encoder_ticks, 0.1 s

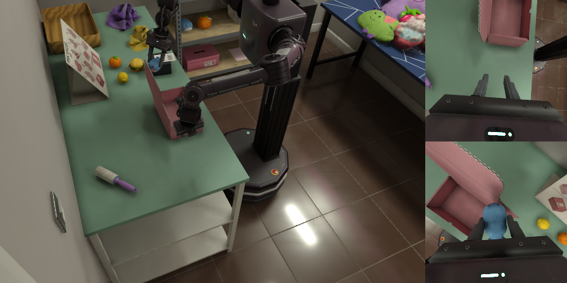R joints 107 47 -100 106 -69 1 -72, 551 -146 1041, 33 19 -92, 66 -75 8, 49. L joints 116 45 -133 74 -64 47 -148, 554 296 991, -9 -40 -91, -100 0 9, 34. Torso joints 740. Base. Camera 878 1194 2015, -29 -60 -75, -92 40 4
3271,2583,908,3249,1260,2058,1226,49,3365,2557,539,2888,1324,2578,364,34,740,0,0,2048

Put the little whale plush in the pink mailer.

3225,2553,892,3282,1300,2020,1241,49,3365,2557,540,2889,1324,2577,364,34,740,0,0,2048
